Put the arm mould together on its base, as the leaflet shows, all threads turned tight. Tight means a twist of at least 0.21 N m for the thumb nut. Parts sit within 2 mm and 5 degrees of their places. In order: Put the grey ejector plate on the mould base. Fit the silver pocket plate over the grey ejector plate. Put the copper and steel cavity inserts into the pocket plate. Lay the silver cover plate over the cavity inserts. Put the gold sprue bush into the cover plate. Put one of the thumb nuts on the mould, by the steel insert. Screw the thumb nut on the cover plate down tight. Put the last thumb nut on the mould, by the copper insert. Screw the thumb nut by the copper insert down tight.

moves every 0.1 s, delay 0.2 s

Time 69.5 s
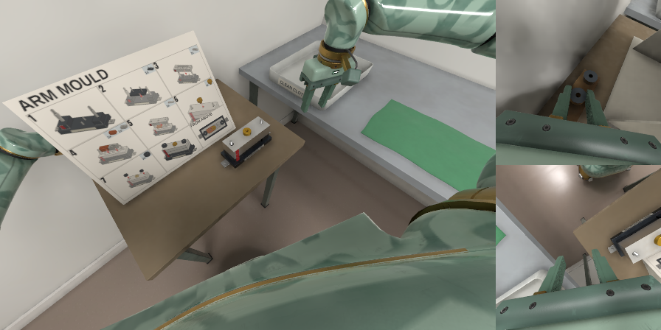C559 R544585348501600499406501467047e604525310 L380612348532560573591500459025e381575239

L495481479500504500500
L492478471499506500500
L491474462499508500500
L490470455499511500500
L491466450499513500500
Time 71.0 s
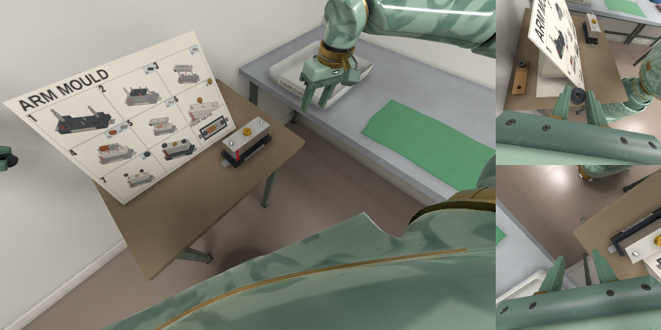C559 R544585348501600499406501467047e604525310 L385564292570565530544495410025e363548207

L562490516498504497500
L562497523499500497500e510521536
L561501527500497498500
L560505530501496498500
L560508532502495499500
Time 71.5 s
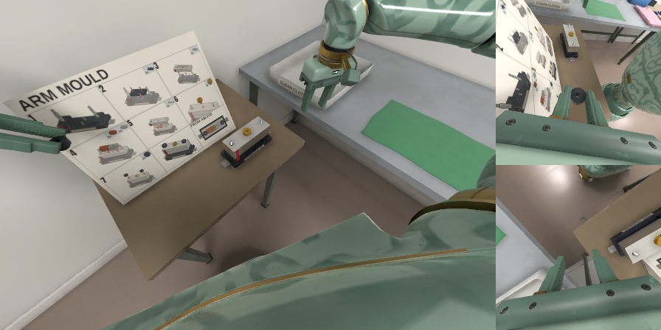C559 R544585348501600499406501467047e604525310 L416559298574564519534489407025e365553221

L558511533502494499500
L556513532502494499500
L556515533502494499500
L556516533503494499500
L554517533503495500500e535518534
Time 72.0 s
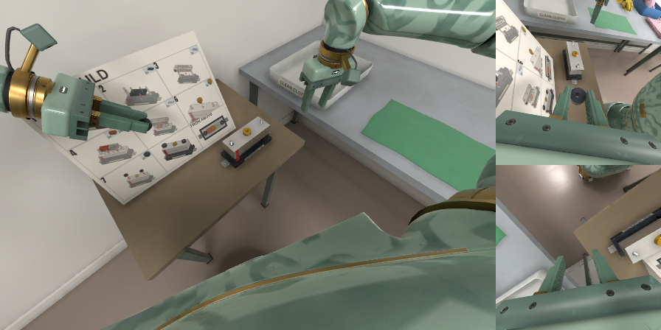C559 R544585348501600499406501467047e604525310 L446565315573563527542490410025e375562241

L554519532503495500500
L554521532503495500500
L553522531504495500500
L551523530504496501500
L550524529503496501500
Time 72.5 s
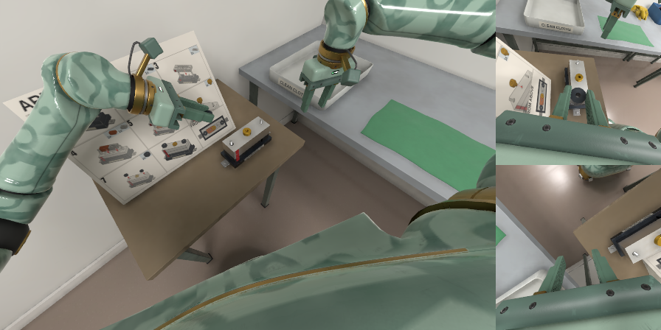C559 R544585348501600499406501467047e604525310 L473575332570562535550493414025e393570259

L548524527503496501500
L543522524503497501500
L535519519503498500500
L528516515502498500500
L521512511
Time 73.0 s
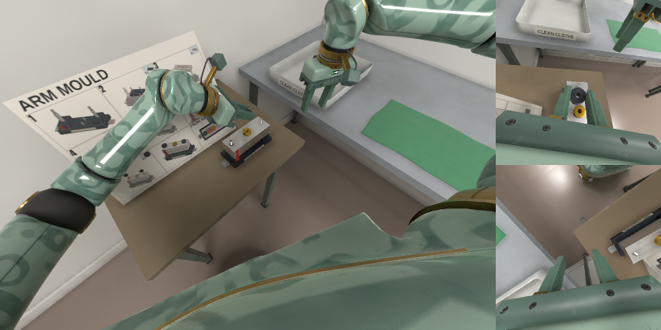C559 R544585348501600499406501467047e604525310 L497587346567562542554498416025e414574270

L517509509501499501500e520504503
L510505505e513504501
Le504502500
hold
hold
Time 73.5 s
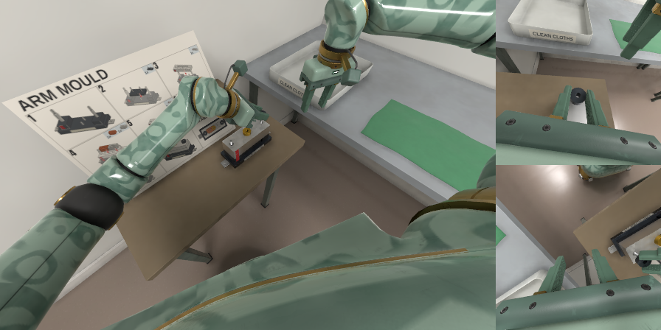C559 R544585348501600499406501467047e604525310 L506592351566561544556499417025e426576272

L500501499501500499500
L500503499502500498500
L499505499
L500507499
L500508499
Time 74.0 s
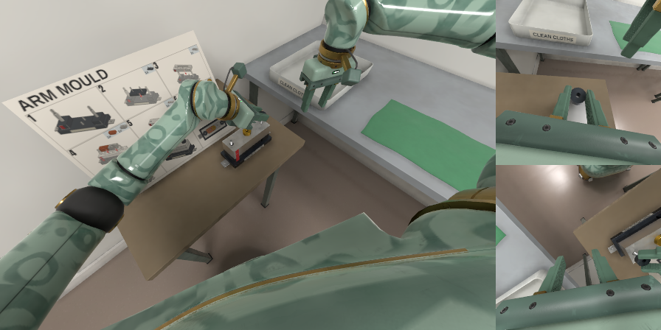C559 R544585348501600499406501467047e604525310 L506593350567559545556500417025e426577271

L500508500
L500505500
hold
hold
L500501500500500500512
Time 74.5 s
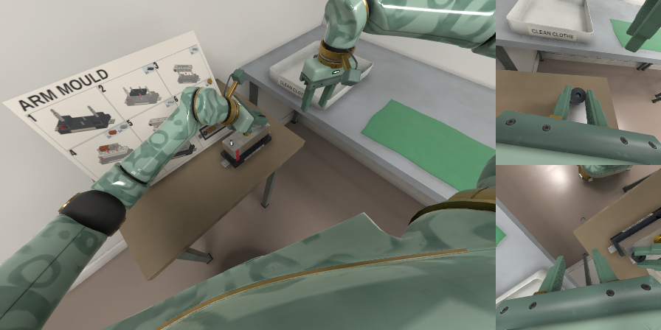C559 R544585348501600499406501467047e604525310 L506597350567559545556500417025e426579270

hold
hold
hold
L500498499
L499491499
L495484498
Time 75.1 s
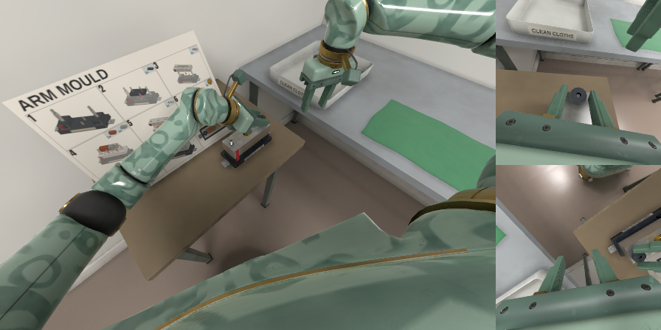C559 R544585348501600499406501467047e604525310 L506597350567559545556500417037e426579270

L485482492500501501500
L475483487
L468483484499502501500
R498500499 L465482482499503500500
R493501500 L460480480499504501500
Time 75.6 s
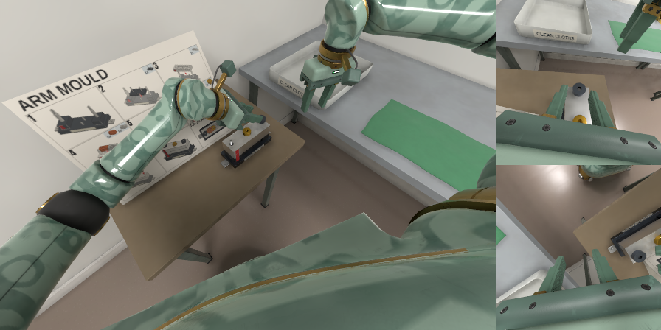C559 R544585348501600499406500467047e604525310 L498589347567560544555500417037e419577270

R486502500501499500500 L456479478499504501500
R478502500 L453478477500504501500
R472501500500499500496 L451478476500504501500e463490479
R468500501 L451477475499505501500e465488478
R466501501500499500500 L451478475499505501500e466486477
